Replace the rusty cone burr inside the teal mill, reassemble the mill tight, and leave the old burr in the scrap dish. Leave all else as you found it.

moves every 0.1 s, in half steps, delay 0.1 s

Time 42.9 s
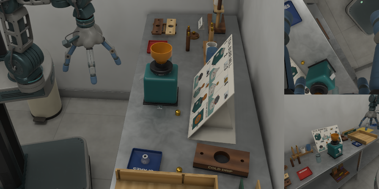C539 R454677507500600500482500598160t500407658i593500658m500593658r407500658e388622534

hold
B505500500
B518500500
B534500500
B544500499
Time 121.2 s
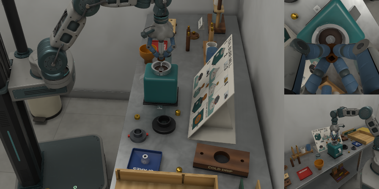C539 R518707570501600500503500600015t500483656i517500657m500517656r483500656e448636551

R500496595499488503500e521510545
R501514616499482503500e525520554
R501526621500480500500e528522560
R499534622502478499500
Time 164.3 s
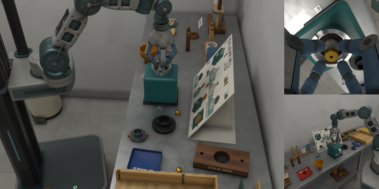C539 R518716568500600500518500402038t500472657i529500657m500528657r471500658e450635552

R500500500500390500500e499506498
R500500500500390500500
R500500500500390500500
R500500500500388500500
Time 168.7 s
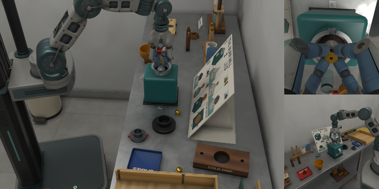C539 R518717568500600500443500582017t500482656i518500657m500518656r481500657e449637551

R500496500500612500500t500516491
R500498500500612500500
R500496500500610500500
R502496499500610500500
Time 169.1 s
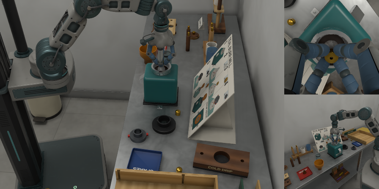C539 R518717569500600500522500598017t500482656i518500656m500518656r482500657e449637551

R502496499500610500500e500502500
R499496498500612500500
R499496498500612500500
R499496498500612500500
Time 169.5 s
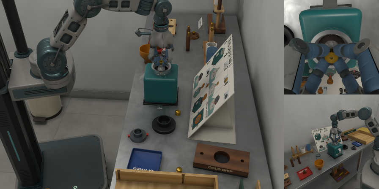C539 R518717569500600500586500551017t500482656i518500657m500518656r482500657e449637551

R499496498500610500500
R499496498500610500500e502502499
R499496498500612500500
R499496498500612500500
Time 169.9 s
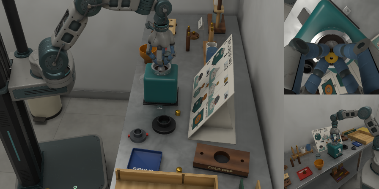C539 R518717569500600500596500471017t500482656i518500656m500518656r482500657e450636551

R499496498500612500500
R499496498500610500500
R499496498500610500500
R499496498500612500500e497502497
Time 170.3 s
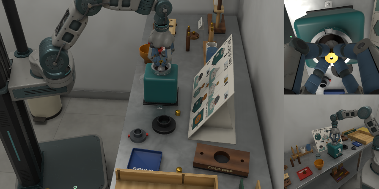C539 R518717569500600500544500410017t500482656i518500656m500518656r482500657e450635552

R499496498500612500500
R499496498500610500500
R499496498500610500500
R497496499499612498500
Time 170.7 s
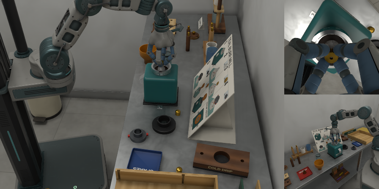C539 R518717568499600500464500407017t500482656i517500656m500518656r482500657e450635552

R500496500499604498500
R500496500500566500500
hold
Rt500514493i477500486m500477486r525500485
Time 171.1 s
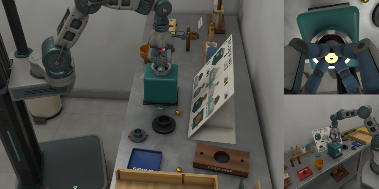C539 R518717568500600500413500451017t500482656i517500656m500518656r482500657e450634552

Rt500513493i478500487m500478487r524500486
Rt500511494i481499489m500481489r521499488
Rt500510495i482499490m500482490r520499489
hold
R500494500
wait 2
Rt500505498i491500496m500491496r511500495
Rt500499500i501500500m500499500r501500500
Rt500498500i502500500m500502500r498500500
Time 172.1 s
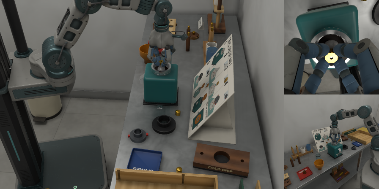C539 R518717568500600500412500452018t500481656i518500657m500519657r481500657e450634552

R500494500500492500500t500496500i504500500m500504500r496500500e496506495
R498498501500454500500t500492500i508500499m500508499r491500499
R497502499500412500500i509500500m500509500
R500502500500392500500t500495501m500506501
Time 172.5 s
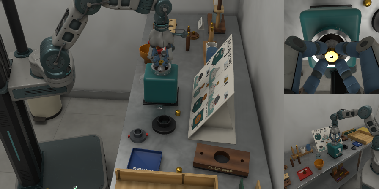C539 R518716568500600500425500433031t500475657i524500657m500525657r475500657e450635552

R500500500500390500500i503500501r498500500
R500500500500390500500
R498500501500390500500e498510496
R500500500500388500500
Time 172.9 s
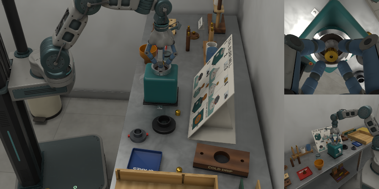C539 R518716569500600500498500400039t500471657i529500657m500529658r471500657e450635552

R499500498500388500500
R500500500500390500500
R500500500500390500500
R500500500500390500500
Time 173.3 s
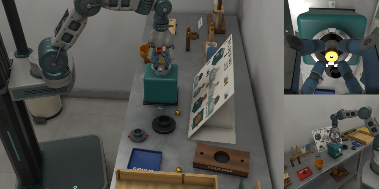C539 R518716568500600500572500431039t500471657i529500658m500529658r471500657e449636551

R500500500500390500500
R501500502500390500500e502506499
R500500500500388500500
R500500500500388500500
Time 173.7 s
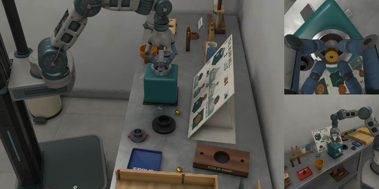C539 R518716569500600500600500505039t500471657i529500658m500529658r471500657e450636551

R500500500500390500500
R500500500500390500500
R498500501499390498500e500508500
R498500501499390498500
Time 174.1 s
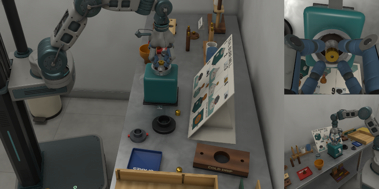C539 R518716568500600501564500577039t500471657i529500658m500529658r471500657e450636551

R500498500500396500500
R500500500498434501500
hold
hold
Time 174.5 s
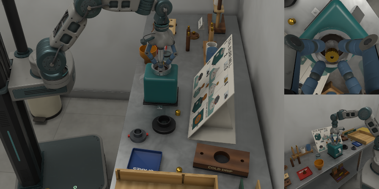C539 R518716568500600500509500600039t500471657i529500658m500529658r471500657e449637551

R500498500
R502500499500500500500
hold
R500500500t500512500i488500500m500487500r511500500
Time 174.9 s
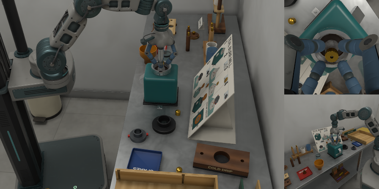C539 R518716568500600500509500600039t500471657i529500658m500529658r471500657e449637551

hold
R500500500500502500500t500508500i489500500m500492500r511500500
Rt500504498i493500497m500493497r506500498
Rt500510494i485500491m500484490r513500492
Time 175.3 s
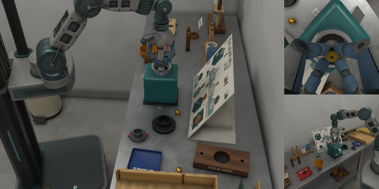C539 R518716568500600500510500600021t500481658i520500659m500520659r480500658e449637551

R500502500t500514492i480500487m500478487r519500488
R500500500500526500500t500510495i484500491m500483491r515500492
R500498500500568500500t500510495m500483491
R500498500500598500500i483500491m500482490r515500492
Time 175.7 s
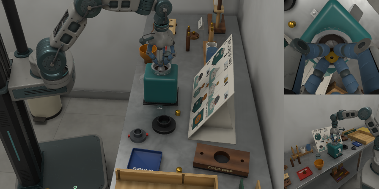C539 R518717568500600500524500597018t500482657i518500657m500519657r482500656e450637551

R500498500500608500500t500512493i481500489m500479488r518500490e499502498
R500498500500610500500t500514493i478500488m500477487r520500489
R500498500500610500500t500515492i477500487m500476486r521500488
R502498499500610500500
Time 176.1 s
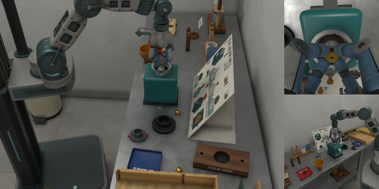C539 R518717568500600500586500551017t500482656i518500657m500519657r482500656e450637551

R502498499499610498500
R502498499499610498500e498500501
R502498499500610500500
R502498499502610499500
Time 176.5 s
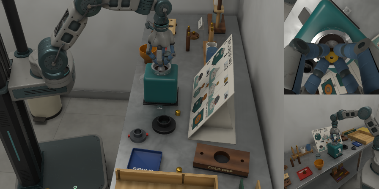C539 R518717569500600500596500472017t500482656i518500657m500519657r482500656e450636551

R502498499500610500500
R502498499500610500500e500498500
R502498499500610500500
R500498500499610498500
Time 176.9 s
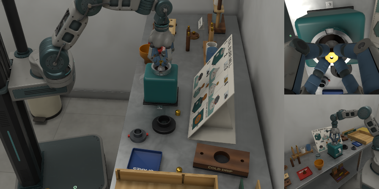C539 R518717569500600500546500411017t500482656i518500656m500519657r482500656e450636552

R500498500500610500500t500512494i481500489m500480489r518500490e497502497
R499498498500610500500t500513493i479500488m500478487r520500488
R499498498500610500500t500514492i478500487m500476486r521500487
R500498500500588500500r521500488
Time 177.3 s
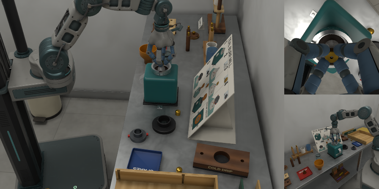C539 R518717569500600500467500406017t500482656i518500656m500518657r482500656e450636552

R500498500500544500500
hold
hold
hold
hold
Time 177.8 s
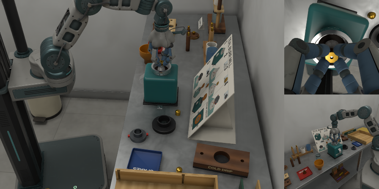C539 R518717569500600500442500419017t500482656i518500656m500518657r482500656e450635552

hold
R499500498
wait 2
Rt500507497i488500494m500488494r511500494
Rt500501500i499500500m500501500r499500500
Rt500498500i502500500m500502500r498500500
R500496500500500500500t500496500i504500500m500504500r496500500
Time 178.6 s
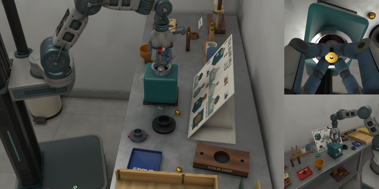C539 R518717569500600500442500419020t500481657i519500657m500520657r480500656e450635552

R500478500t500489500i511500500m500511500r490500500
R499452498500496500500t500475500i524500500m500523500r477500501
R495424489500476500500t500478501i523500501m500522501r478500501
R490412474500452500500i516500500m500515500
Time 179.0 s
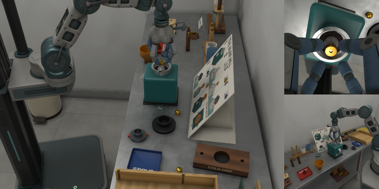C539 R518710568500600500444500417053t500463657i535500657m500535657r465500657e449634552

R480430452500430500500
R473460433500414500500
R469492419500406500500
R468516416500404500500e465500459
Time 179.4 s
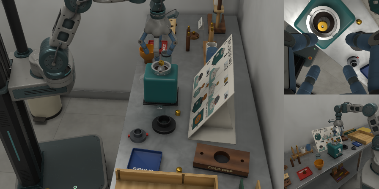C539 R513697557501600500496500400071t500455657i545500657m500545657r455500657e443630547

R468532420498402501500e468504464
R468540422498402501500e471504467
R470544426500404500500e474504468
R470550426500404500500
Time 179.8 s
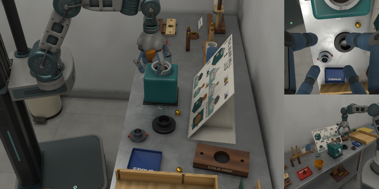C539 R506704539500600500563500422071t500455657i546500657m500545657r454500657e435630539

R471554428500402500500
R473554431500402500500
R473558433500404500500
R475560432498404501500
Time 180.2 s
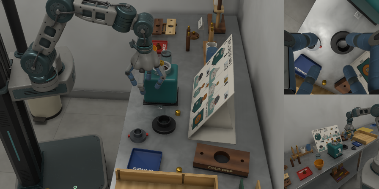C539 R500716524500600501599500483071t500455657i546500657m500545657r454500657e431631533

R474564435498404501500
R476566438499404498500e497522470
R477570440499408498500e499528470
R477572445499418498500e506528471
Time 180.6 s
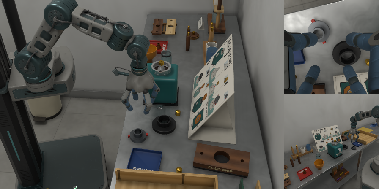C539 R495730510500600500586500552071t500455657i546500657m500545657r454500657e431635526

R484564461500444500500e510522478
R492550477500472500500e509520485
R496526491497490499500
hold
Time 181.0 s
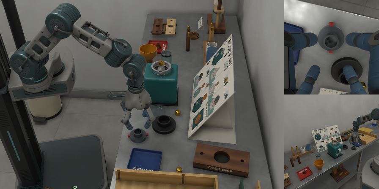C539 R492743503500600501562500578071t500455657i546500657m500545657r454500657e432640521

R500500500500500500500
hold
hold
R498518501t500505500i495500500m500495500r506500500
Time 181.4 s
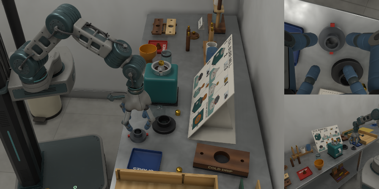C539 R492743502500600500562500579071t500455657i546500657m500545657r454500657e432641521

R498538501i490500500r510500500
R500554500t500505500i496500500m500495500r505500500
R500558500t500505500i496500500m500495500r505500500
R498548501t500505500i497500500m500495500r503500500
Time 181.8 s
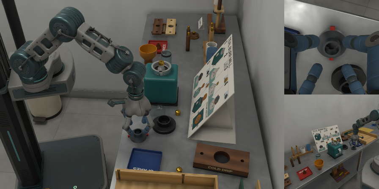C539 R491752502500600500562500579061t500460657i539500657m500540657r461500657e435644520

R498530501t500501500i498500500m500498500
R500514500t500507498i489500497m500490497r511500497
Rt500503499i496500499m500496499r504500499
Rt500508498i489500497m500489497r511500497
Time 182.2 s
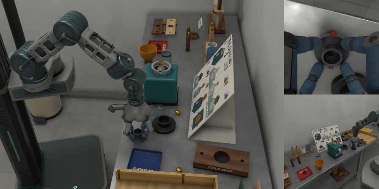C539 R491758502500600500562500579048t500466657i533500656m500533656r468500656e438647519

Rt500497502i504500502m500503502r495500502
Rt500502502i499500502m500499502r502500502
Rt500509501i493500502m500493502r506500502
Rt500506498i493500498m500493498r508500498
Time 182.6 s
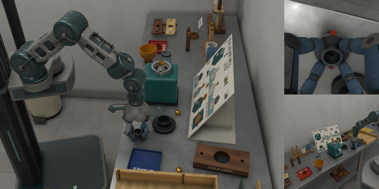C539 R491758502500600500562500579044t500468658i531500657m500531657r470500657e438647519

R501500502500498500500t500504500i497500500m500497500r504500500
Rt500505498i493500497m500493497r508500497
Rt500514495i480500492m500481492r520500491
R500496500t500521490i469500484m500470484r531500483
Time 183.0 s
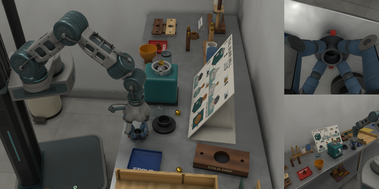C539 R491758503500600500561500579033t500474657i527500657m500527657r475500657e438647519

R500478500500498500500t500521489i468500482m500468482r532500481
R501454502500496500500
R502424510500486500500
R507400521500474500500e467462520
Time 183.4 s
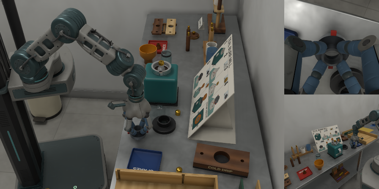C539 R491751503500600500559500581031t500476657i526500657m500525657r476500657e436645520

R515390537500460500500e468466526
R522390552500450500500
R528396566500444500500
R532404578500444500500
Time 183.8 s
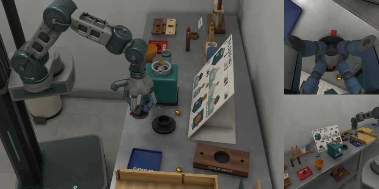C539 R495729512500600500531500595031t500476657i526500657m500525657r476500657e430637525

R534414588500444500500
R536424593500444500500
R539434599501446502500
R541442602501446502500
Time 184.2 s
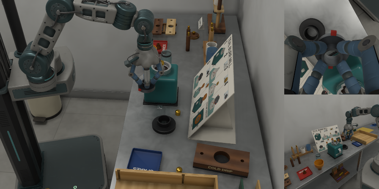C539 R503711531500600500490500599031t500476656i526500657m500525657r476500657e431632533

R542452606500444500500
R544462610500446500500
R544478610500450500500e552518546
R542496604500454500500
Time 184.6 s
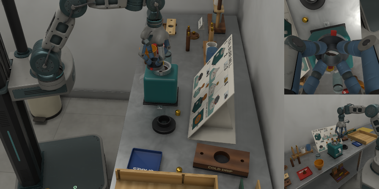C539 R512701554500600500451500587031t500476656i526500657m500525657r476500657e439632542

R529520577500468500500
R520538548500484500500
R509542520502494499500
R503534505
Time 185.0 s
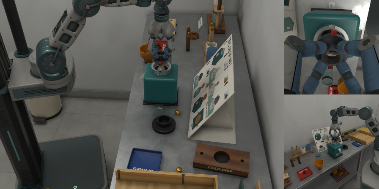C539 R518707568499600499434500575031t500476656i526500657m500525657r476500657e448636551

R497518499
hold
R500498500
hold
hold
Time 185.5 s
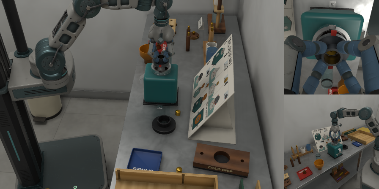C539 R518711569500600500434500575031t500476656i526500657m500525657r476500657e449637550

hold
R500500500500498500500
R500504500500492500500
R501508502500492500500
R499508503
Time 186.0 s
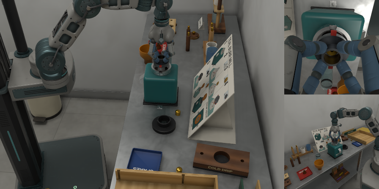C539 R518711569500600500432500574031t500476656i526500657m500525657r476500657e449637550

R498508501
R499508498t500519491i469501482
R499508498
R500508500
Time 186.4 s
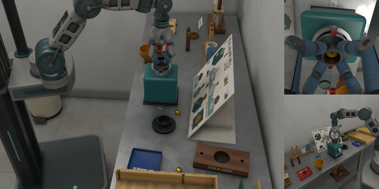C539 R518713569500600500431500573031t500476657i526500657m500525657r476500657e449638551

R498508501
R500508500
R500508500
R500508500
